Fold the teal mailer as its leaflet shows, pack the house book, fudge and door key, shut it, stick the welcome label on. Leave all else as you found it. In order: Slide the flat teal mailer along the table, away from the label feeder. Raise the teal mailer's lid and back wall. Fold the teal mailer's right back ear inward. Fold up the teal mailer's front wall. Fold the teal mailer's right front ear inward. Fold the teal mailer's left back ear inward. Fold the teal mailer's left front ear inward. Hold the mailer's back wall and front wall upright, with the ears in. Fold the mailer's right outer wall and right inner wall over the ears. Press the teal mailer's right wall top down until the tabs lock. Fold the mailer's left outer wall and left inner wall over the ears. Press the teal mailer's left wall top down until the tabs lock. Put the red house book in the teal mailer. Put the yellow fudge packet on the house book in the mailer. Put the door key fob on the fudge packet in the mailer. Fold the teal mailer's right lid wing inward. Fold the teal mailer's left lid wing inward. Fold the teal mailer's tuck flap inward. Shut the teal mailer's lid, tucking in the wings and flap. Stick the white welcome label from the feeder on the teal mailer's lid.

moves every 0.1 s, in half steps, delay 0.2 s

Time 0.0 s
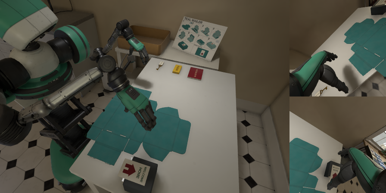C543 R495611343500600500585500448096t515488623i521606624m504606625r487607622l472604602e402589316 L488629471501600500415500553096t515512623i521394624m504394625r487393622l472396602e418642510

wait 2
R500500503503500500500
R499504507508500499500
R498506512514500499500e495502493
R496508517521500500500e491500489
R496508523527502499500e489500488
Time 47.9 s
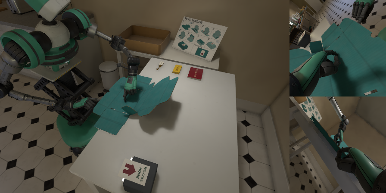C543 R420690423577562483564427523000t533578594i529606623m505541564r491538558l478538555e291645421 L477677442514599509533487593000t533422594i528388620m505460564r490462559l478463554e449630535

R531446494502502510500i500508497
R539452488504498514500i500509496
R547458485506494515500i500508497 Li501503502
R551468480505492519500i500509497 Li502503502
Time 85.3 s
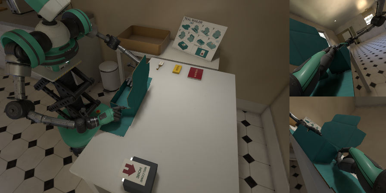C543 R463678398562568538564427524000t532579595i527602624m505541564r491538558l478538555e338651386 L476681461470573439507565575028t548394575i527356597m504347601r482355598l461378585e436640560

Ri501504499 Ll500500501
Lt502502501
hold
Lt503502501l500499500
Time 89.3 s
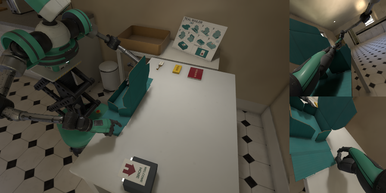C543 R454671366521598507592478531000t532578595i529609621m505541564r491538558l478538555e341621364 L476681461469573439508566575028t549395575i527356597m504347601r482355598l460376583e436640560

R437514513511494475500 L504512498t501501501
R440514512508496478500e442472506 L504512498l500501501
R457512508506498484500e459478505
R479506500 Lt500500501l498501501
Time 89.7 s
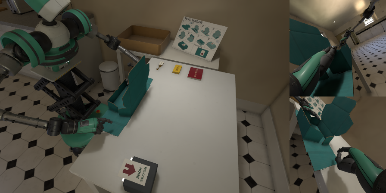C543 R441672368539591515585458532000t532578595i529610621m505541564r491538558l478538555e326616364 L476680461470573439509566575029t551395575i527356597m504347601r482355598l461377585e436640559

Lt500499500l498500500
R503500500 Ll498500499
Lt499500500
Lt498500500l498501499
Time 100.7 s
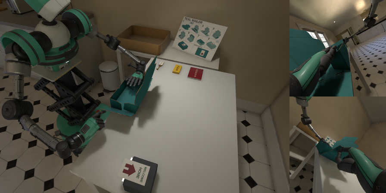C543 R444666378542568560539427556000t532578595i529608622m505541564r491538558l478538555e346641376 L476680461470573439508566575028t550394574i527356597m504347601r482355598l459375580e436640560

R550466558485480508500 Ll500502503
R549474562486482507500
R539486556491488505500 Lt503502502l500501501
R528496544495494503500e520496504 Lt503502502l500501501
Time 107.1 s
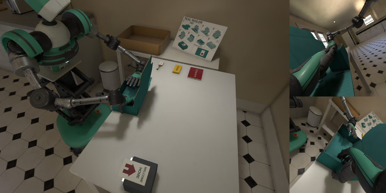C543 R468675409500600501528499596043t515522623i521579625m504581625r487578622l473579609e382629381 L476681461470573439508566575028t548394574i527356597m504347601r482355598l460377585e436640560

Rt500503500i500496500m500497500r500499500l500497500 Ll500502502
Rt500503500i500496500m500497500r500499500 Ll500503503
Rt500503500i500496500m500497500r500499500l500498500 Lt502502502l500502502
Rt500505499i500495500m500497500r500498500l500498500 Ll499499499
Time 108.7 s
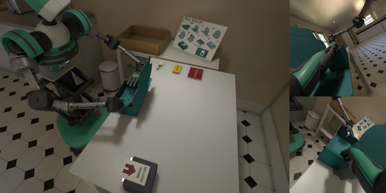C543 R467676406504599512528487595022t515534623i521571626m504572625r487572621l472569610e380631381 L476681461471573438509566574028t548394574i527356597m504347601r482355598l460377585e436640560

Rt502516494i499487496m500492498 Ll498499497
R501500498t502517494i499487496r500498500l500497499 Lt501501502l498499497
Ll499499497
Rt502518493i500487496m501493498r500498500 Ll499498496
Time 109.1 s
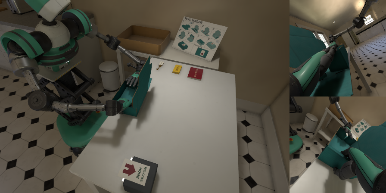C543 R467676405505599516528483595017t516536622i521568625m504569625r487570621l472568610e379631381 L476681461471573438509566574028t549394574i527356597m504347601r482355598l460377585e436640560

Rt502519493i500487497 Ll499498495
Rt502520492i500487496m500493498r500498500 Lt502502502l499497494
R500498500507500498500t502521491i499487496l500498500 Ll499498495
R501498498517500496500t502522491i499486496m500493498r501498500 Ll498497493
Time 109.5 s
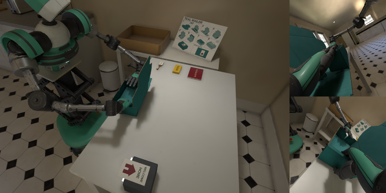C543 R467676405505599516528483595013t516537622i521565625m504566624r487568621l472566609e379631381 L476681461471573438509566574028t549394574i527356597m504347601r482355598l460376584e436641560

R500500500517500496500t503522490r501498500 Ll498497494
R502500501510500498500t503523490i500486496m501493498r500498500l501497500 Ll499498494
Rt503525489i500487495r500498500 Ll499498494
Rt503526488i500486495m500494498r500497500 Ll499498495
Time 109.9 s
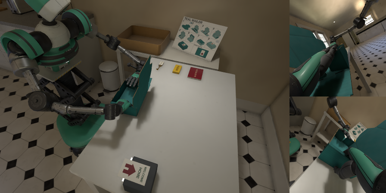C543 R467676405507597524527475593008t515539622i520562624m504563624r488565621l472566609e379632381 L476681461471573438509566575028t550394574i527356597m504347601r482355598l459373580e436641560

Rt503527487l500497500 Ll500501503
Rt504528486i499487495r500497499 Lt500502503l501503507
Rt504529485i499487495m500495498r500497499
R502502504499502502500t504530485l500497500 Lt500501503
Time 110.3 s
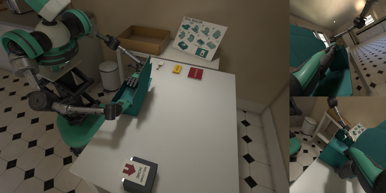C543 R467676404507597523526476593006t515539622i521560624m504561624r488562621l473565609e379632381 L476681461470573439508566575028t550394574i527356597m504347601r482355598l458372578e436641560

R503508505489502504500t504532483i500485494m500493497 Lt500501502l501503504
R505508507489502504500r500498500l500496499
Ri499485494m501493497 Lt502502502e486520488
R500504506500502500500r500497499 Lt502502502l500502501e479532482
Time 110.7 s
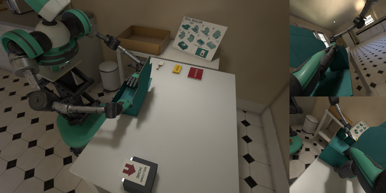C543 R467676404505598518527482595003t516541622i521559624m504560623r488561620l473563609e380632381 L476681461470573439509566575028t550394574i527356597m504347601r482355598l460376584e436640560

Rl500498500 L497512500t504503502l500502501e474536478
Rr500497499 Ll500502502e474534478
R500504503499500502500 L499508502l500503503e474532478
R500510506492500504500 L497494503e482520490
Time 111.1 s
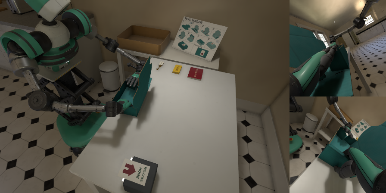C543 R467676405505598517527482595003t516541622i521559624m505560623r488561620l472562609e379631381 L476681461470573438508566574028t550395574i527356597m504347601r482355598l461378586e433645558

R502514507484502507500 L497476500503496500500t502502503
L497462500507484498500t501501502l500499499
R500514503493500502500 L497454497511472496500t501499500l500498498
L494456495514464496500t502499498l500498498
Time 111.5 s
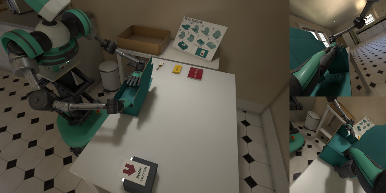C543 R468677405503599510528490595003t516541622i521559624m505560623r488560620l472561609e380631381 L475678461471574439507565576031t553397576i527356597m504347601r482355598l461381588e429649556

R499514502499500502500 L493456489514462496500t502499498l500498499
L492458485514462496500l500499499
L493456481515464494500t501500499l500499499
Rt504530484m500492497r501496499l500498500 L491458479517464496500
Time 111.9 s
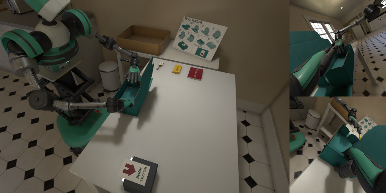C543 R468677405503600509527491596003t516541622i521559624m505560623r488560620l472561609e380630381 L475669460489580442489557581030t555396575i527356597m504347601r482355598l460378586e425645568

L489458475514462496500
L488460471514462496500
L489460470512462495500
L491460467512462495500
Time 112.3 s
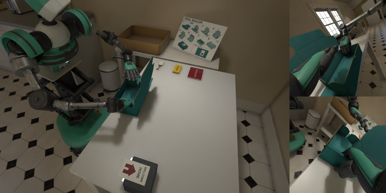C543 R468677405503600509527491596003t516541622i521559624m505560623r488560620l472560609e380630381 L473660456505586449471550582030t556396574i527356597m504347601r482355598l460377585e428637575

L493460465514460496500
L491462461514460496500
L490464463512462495500
L492478475508476496500
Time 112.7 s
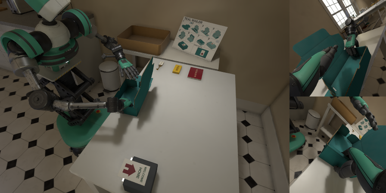C543 R468677405503600509527491596003t516541622i521559624m505560623r488560620l472560609e380630381 L470652449519590461451543576030t556396574i527356597m504347601r482355598l460377585e428644566

L499490489
hold
hold
Li500501501
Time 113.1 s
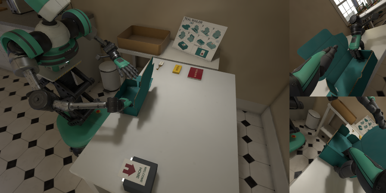C543 R468677405503600509527491596003t516541622i521559624m505560623r488560620l472560609e381630381 L469648445526591468442541570030t556396574i527356597m504347601r482355598l460377585e429649553

Lt500503503i496511512m500508508r500501501
Rt503529484r500496498l501498500 Lt500515510i491539527m499546524r501521515l500508508
Lt493529513i491570529m500591508r504572519l505542519
Lt481540508i494574516m502594468r507597484l514575501
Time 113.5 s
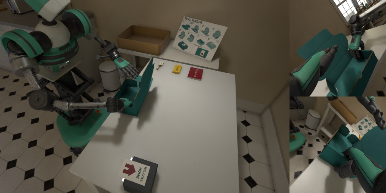C543 R468677405503600509527491596003t516541622i521559624m505560623r488560620l472560609e380630381 L469648445526591468442541571025t555398576i524363604m504353607r482357599l460377585e429649553

Lt470544496i499555501m503558450r506574454l516569470
Lt476531493r504530452l505540460
Lt487516495l504510475
Li501506498m500500497l503501492
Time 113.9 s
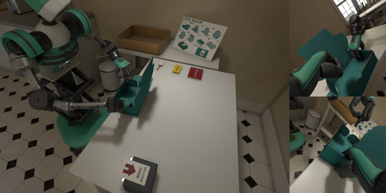C543 R468677405503600509527491596003t516541622i521559624m505559623r488560620l473560609e381630381 L469648445526591468442541571000t532444584i516445627m506456581r490458580l473459578e429649553

L498502493500498500500t498502499i500503499l502499495
L484508460498492499500r500500499l501499496
L466514425495486496500t498502500i500502500
L456516406494482492500i500501500
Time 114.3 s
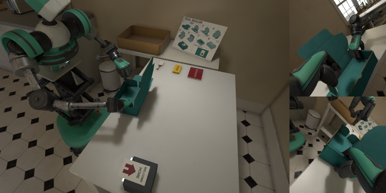C543 R468677405503600509527491596003t516541622i521559624m505559623r488560620l473560609e381630381 L469648444526591469442541570000t523454580i517452625m506456575r490460567l478462561e429650553

L458516410494480492500t499501500
L466518422494480492500
L471520432494482495500
L476522441495488496500
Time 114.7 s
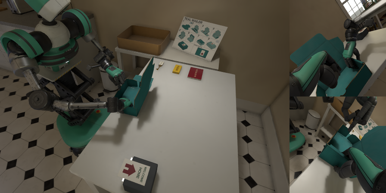C543 R468677405503600509527491596003t516541622i521559624m505559623r488560620l473560609e381630381 L461651426534589469435546561000t521456580i517452624m506456575r490460566l477461559e424656535

L481522448497494497500
L488524456e492498469
L491524464e497498476
Rt502529485i500486494m500492496l501499499 L495516478
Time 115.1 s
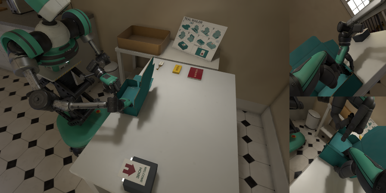C543 R468677405503600509527491596003t516541622i521559624m505559623r488560620l473560609e381630381 L456656414539587469432550554000t521456580i517452624m506456575r490460566l477461559e419658523

hold
hold
hold
hold
hold
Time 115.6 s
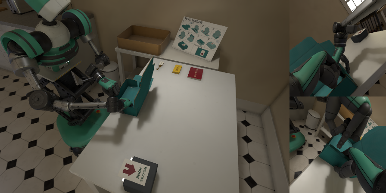C543 R468677405503600509527491596003t516541622i522559624m504559623r488560620l473560609e381631381 L455658411539587469432550554000t521456580i517452624m506456575r490460566l477461559e418658519

L500500500
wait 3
L501506498500502500500
L500510497500506500500
L500516497
L501518498
L501518498
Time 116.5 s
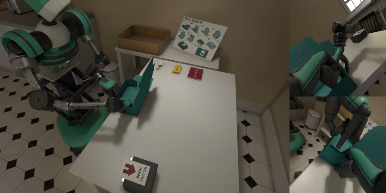C543 R468677405503600509527491596003t516541622i522559624m504559623r488560620l473560609e381631381 L455659410538587468433550555000t521456580i517452624m506456575r490460566l477461559e418658520

L503522500
Rt502528485i499486495r501495498l500499500 L503528500
L503532500
L504534498
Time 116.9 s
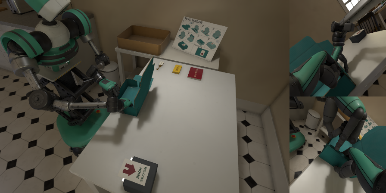C543 R468677405503600509527491596003t516541622i522559624m504559623r488560620l473560609e381630381 L455660410539586467434551556000t521456580i517452625m506456575r490460566l477461559e418659521

hold
L507532498
Li501503499
hold
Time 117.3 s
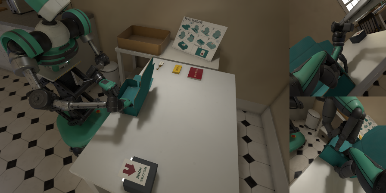C543 R468677405503600508528491596003t515541622i522559624m504559623r488560620l472560609e381630381 L454661410539585466435552555000t521456580i517450625m506456575r490460566l477461559e417659521

Li501504499
hold
L507520498i500505498
Rt503528486r500495498l500498499 L504494495
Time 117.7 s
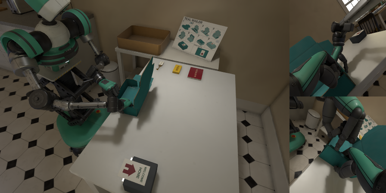C543 R468677405503600508528491596003t515541622i522559624m504559623r488560620l473560609e381631381 L454661410539585466435552555000t521456580i517450625m506456575r490460566l477461559e417659521

L504474498505504504500
L503462503503512503500
L515464523505520504500i499497501e539482528
R497512500 L530474549508530506500i499496501e555476562
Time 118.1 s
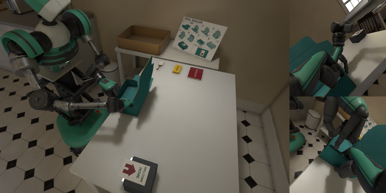C543 R468677405503600509527491596003t516541622i522559624m504560623r488560620l472560609e381631381 L455659410538587467434550557000t521456580i518455623m506456575r490460566l477461559e418658520

R497510500 L541482566509534508500i500498501
R496510502 L540488568506530505500
R493510502 L538492563505524504500
L535496561505520504500i499498501
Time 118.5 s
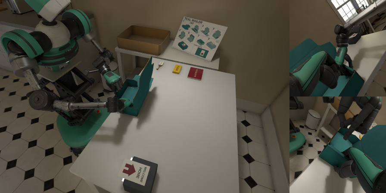C543 R468677405503600509527491596003t516541622i522559624m504560623r488560620l472560608e381631381 L460653418529589466444545570000t521456580i518454624m506456575r490460566l477461559e427654530

R492510501 L531496550505516504500
R489510504 L517498527i500499500
R486510504
R487510503
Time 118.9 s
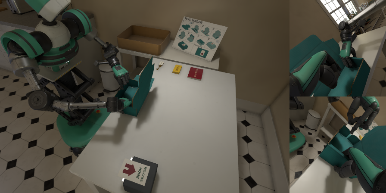C543 R467677406503600509527491596003t516542622i522560624m504560623r488559620l472560608e380631381 L466652430522591465454541579000t521456580i517453624m506456575r490460566l477461559e433649544

Rt502526487i499484494m500491496r500495497l501499500 Li500498501
hold
hold
L500500500500502500500i499499500
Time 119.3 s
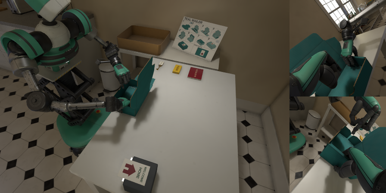C543 R465677406503600509528491596003t516542622i522560624m504560623r488559620l473559608e378631380 L467652431521591465455541579000t521456580i518454624m506456575r490460566l477461559e433648545

Rt501522490i498487495m501493497r501497499 L502500501
Rt500508497i499495499m500497499r500499500 L512502520502504501500
R497508500t500499500i501500500m500501500r500501500l500501500 L523502541502508501500
Rt500499500i501501500 L530500554502512501500e513466563
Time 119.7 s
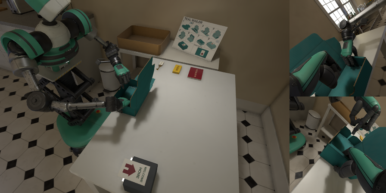C543 R465677406503600509528491596003t516542622i522560624m504560623r488559619l473559608e378631380 L467652431520591464455541580000t521456580i518454624m506456575r490460566l477461559e434648546

R497506500t500498500i501502500m500502500r500502500l500502500 L532500558502514501500i500498501
Rt500498500i500502500m500502500r500503500l500503500 L538500573502518501500
Rt500494500i500505500m500505500r500506500l500507500 L542502593502524501500
Rt500485501i499513500m500512501r500512501l499513501 L543500604503526503500
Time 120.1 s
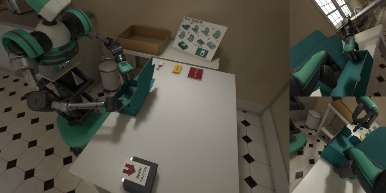C543 R465677406503600509528491596008t516539623i522563625m504561623r488560619l473560608e378632380 L472652441517592464461540583000t521456580i518454624m506456575r490460566l477461559e436643556

Rt499484501i499517500m500512501r500512502l500513501 L539500606502524501500
R500500503t499487501i499512500m500507501l500509500 L532504605493516499500
Rt499491501i500501500m500502501r500503501l500504500 L523514603484508497500
R500488503t499492501i500495500 L512528601480500496500
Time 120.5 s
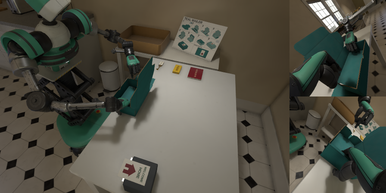C543 R465677406503600509528491596031t516527623i521575625m504572624r488572620l472573609e378632380 L481652461511592463474538589000t521456580i518453624m506456575r490460566l477461559e435630574

R500472500 L501540598477496494500
R500462500t500498500e502484488 L495544584478496495500e434480554
R500464500t500501500 L492540569483496496500
R500468500t500502500 L491536558485496496500
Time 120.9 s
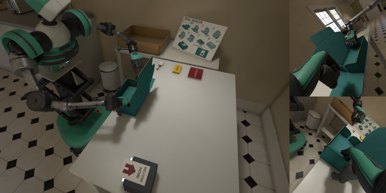C543 R465675407502600508528491596042t515518624i521575625m504574625r488575621l472577609e378631380 L484657481514587452477550583000t521456580i518453624m506456575r490460566l477461559e423622591

R500468500 L491538555485496496500
R500454500 L491530542488496498500
R500432500 L495516522
R500438500
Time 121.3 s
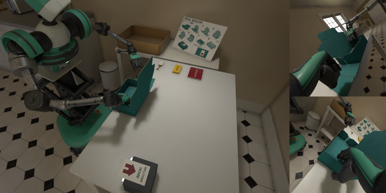C543 R465668407503600508528491596040t515519624i521574625m504574625r488575621l472577609e378628378 L483664494519580443476560576000t521456580i518453624m506456575r490460566l477461559e409626595

R500468500
hold
hold
R500498500
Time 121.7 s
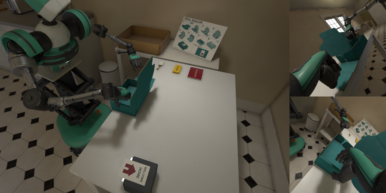C543 R465658407503600508528491596040t515519624i521574625m504574625r488575621l472577609e379625377 L482666497519579441475562575000t521456580i518453624m506456575r490460566l477461559e406629595

hold
L497498500
R497498500
hold
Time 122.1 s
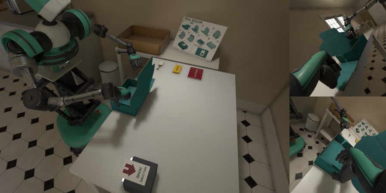C543 R465657407502600508528491596040t515519624i521574625m504574625r488575621l472577609e379625377 L482666497519579442475561575000t521456580i518453624m506456575r490460566l477461559e406629595

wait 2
Rt501500500i500501501
Rt518508500i500512501m500506502r500501500
Rt543529491i502533495m500527503r499512501l499505499
Rt550550475i504552484m500548497r498531499l495515497
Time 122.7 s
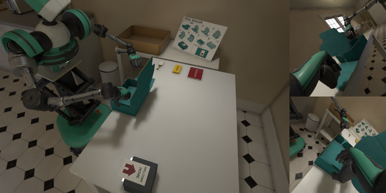C543 R465657407502600508528491596040t515519624i521575625m504574625r488575621l472577609e379625377 L482666497519579442475561575000t521456580i518453624m506456575r490460566l477461559e406629595

Rt532562460i505554472m501560483r496559483l491530489
Rt500558459i503528483m501544480r496549481l490537480
Rt484538471i501511490l494525484
Rt491514488i500502498
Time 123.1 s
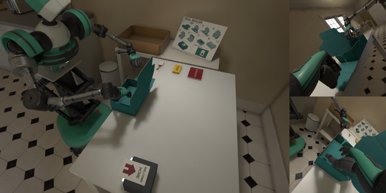C543 R465657407502600508528491596045t571567602i525629611m504624623r485610620l467594606e379625377 L482666497519579442475561575000t521456580i518453624m506456575r490460566l477461559e406629595

Rt496500501i496490509m500492506r500499501l499503497
Rt498485511i491459525m499453517r501474514l500491507
Rt488471514i492427524m500411497r504424507l506456515
Rt477459508i495429512m502416464r506412474l514426493
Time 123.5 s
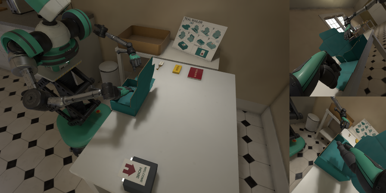C543 R465657407502600508528491596024t560601575i525637604m504644610r483638604l461619590e379625377 L482666497519579442475561575000t521456580i518453624m506456575r490460566l477461559e406629595

Rt468457495i500450499m503451451r506438449l514436465
Rt476470493r503478460l518471457
Rt487486496
Rt495496498i500496499m500499496r500499494l500499492
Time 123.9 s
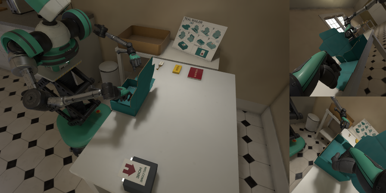C543 R465657407502600508528491596000t535561586i516557627m506546587r489544586l473544585e379625377 L482666497519579442475561575000t521456580i518453624m506456575r490460566l477461559e406629595

Rt498498499r500500496l500500498 Li499498501
Rr500500497 Lt508494505i498481504m500500507r500501502
Rt499499499 Lt521478508i499448501m499486535r500502518l500501508
Lt530464505i502423484m497441550r496473548l496491531
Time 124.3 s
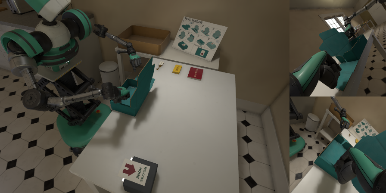C543 R465657407502600508528491596000t522545581i517549625m506544575r490540567l478539560e379625377 L482666497519579442475561575000t521456580i517452625m506456575r490460566l477461559e406629595

Lt527457495i506428469m498397520r493420544l487454543
Lt516461483i508458474m500412494r493402513l482424521
Lt504475485i508486488m501455480r496426482l486429493
Lt501490491m501490492l493465485
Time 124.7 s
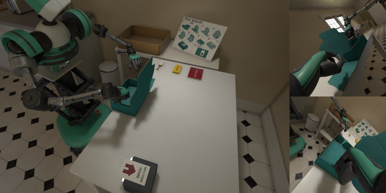C543 R465657407502600508528491596000t521544580i517548625m506543574r490540566l478539560e379625377 L482666497519579442475561575021t553421589i518375613m503397627r486431617l473450594e406629595

Lt497500502i503505505m500508506r500494495l497491493
Lt496509511i503510509m500559518r502525516l500509507
Lt488516517i502522516m501600490r505580514l509549514
Lt479520515i502524515m501589448r507599472l519577487
